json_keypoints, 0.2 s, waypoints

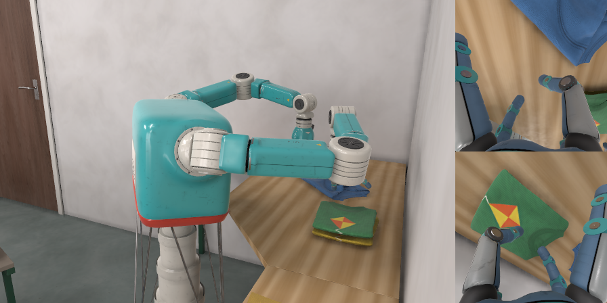R 489 -137 137, 0 -1 -100, 71 70 -1, 35, tips 0 -24 124, 97 0 108, 0 24 123, -96 0 108. L 504 130 140, 0 0 -100, 100 -4 0, 35, tips 0 24 124, 96 0 108, 0 -24 123, -95 0 109. Base. Camera -149 -1100 564, 27 92 -28, 96 -28 0
{"right": {"points": [489.2, -135.6, 257.1, 469.2, -155.7, 137.3, 508.0, -117.3, 136.9], "thumb": [0.0, -24.2, 123.7], "index": [96.5, 0.0, 108.2], "middle": [0.0, 23.8, 123.4], "ring": [-96.3, 0.0, 108.5]}, "left": {"points": [503.9, 130.1, 259.5, 531.6, 129.4, 139.6, 477.0, 131.3, 139.4], "thumb": [0.0, 23.8, 123.6], "index": [96.2, 0.0, 108.3], "middle": [0.0, -24.3, 123.4], "ring": [-95.3, 0.0, 109.4]}, "base": [0.0, 0.0, 0.000]}

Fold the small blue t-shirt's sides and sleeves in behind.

{"right": {"points": [490.4, -133.3, 256.3, 470.4, -153.9, 136.6, 509.3, -115.5, 136.0], "index": [96.9, 0.0, 108.0], "ring": [-95.7, 0.0, 108.7]}, "left": {"points": [504.8, 132.6, 257.7, 532.3, 131.4, 137.8, 478.0, 133.4, 137.6], "index": [95.5, 0.0, 108.2], "middle": [0.0, -23.8, 123.4], "ring": [-96.5, 0.0, 108.7]}, "base": [-1.3, 0.2, -0.003]}
